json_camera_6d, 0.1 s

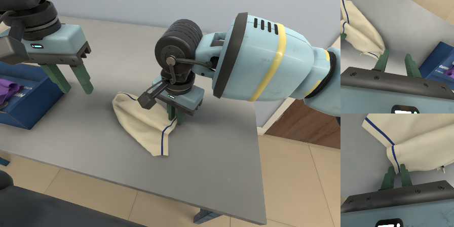R 16 13 436, 0 61 79, -83 -44 34, 17. L -205 -58 342, 0 62 79, -100 -6 4, 42. Base. Head 14 52. Camera 366, 0 -62 -79
{"right": {"position": [0.016, 0.013, 0.436], "rotation": [-0.559, 0.654, -0.510, -0.829, -0.443, 0.341], "gripper": 0.017}, "left": {"position": [-0.205, -0.058, 0.342], "rotation": [-0.071, 0.786, -0.614, -0.997, -0.055, 0.045], "gripper": 0.042}, "base": [0.000, 0.000, 0.000], "head": [0.244, 0.907]}

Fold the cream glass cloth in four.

{"right": {"position": [0.013, 0.013, 0.440], "rotation": [-0.564, 0.654, -0.505, -0.826, -0.445, 0.346], "gripper": 0.015}, "left": {"position": [-0.205, -0.058, 0.342], "rotation": [-0.071, 0.786, -0.614, -0.997, -0.055, 0.045], "gripper": 0.042}, "base": [0.000, 0.000, 0.000], "head": [0.245, 0.907]}
